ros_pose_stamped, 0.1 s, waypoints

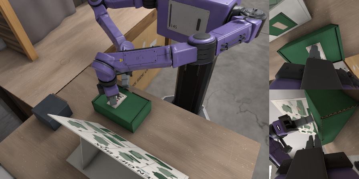R 495 -72 95, 75 63 -17, -21 -2 -98, 7. L 593 -58 82, 1 0 -100, -50 -87 -1, 0. Camera 907 373 737, -48 -46 -75, -63 77 -6
right_pose: {position: {x: 0.4949, y: -0.0724, z: 0.0953}, orientation: {x: -0.674, y: 0.364, z: -0.236, w: 0.598}}
right_gripper: {position: 0.0074}
left_pose: {position: {x: 0.5930, y: -0.0577, z: 0.0823}, orientation: {x: -0.966, y: 0.259, z: -0.004, w: 0.002}}
left_gripper: {position: 0.0000}

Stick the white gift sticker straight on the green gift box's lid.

right_pose: {position: {x: 0.4584, y: -0.0768, z: 0.0812}, orientation: {x: -0.672, y: 0.363, z: -0.236, w: 0.601}}
right_gripper: {position: 0.0087}
left_pose: {position: {x: 0.5936, y: -0.0574, z: 0.0782}, orientation: {x: -0.966, y: 0.257, z: -0.004, w: -0.001}}
left_gripper: {position: 0.0002}
